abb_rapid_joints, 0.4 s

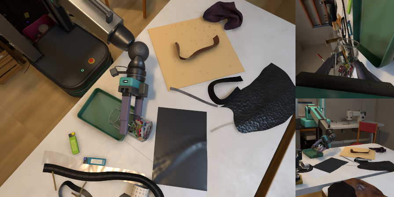R joints 0 72 194 -84 -58 33, 861 -224 94, 49 -84 -24, 20 38 -90, 72. Torso joints 596. Camera 965 -262 679, -20 26 -94, 81 59 0
MoveAbsJ [-0.1,72.4,193.6,-84.1,-57.6,33.3], vmax, fine, tool0;
g_MoveTo 72.5;
Set_torso [595.7];

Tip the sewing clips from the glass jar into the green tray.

MoveAbsJ [0.2,72.4,181.6,-86.2,-57.7,45.9], vmax, fine, tool0;
g_MoveTo 62.1;
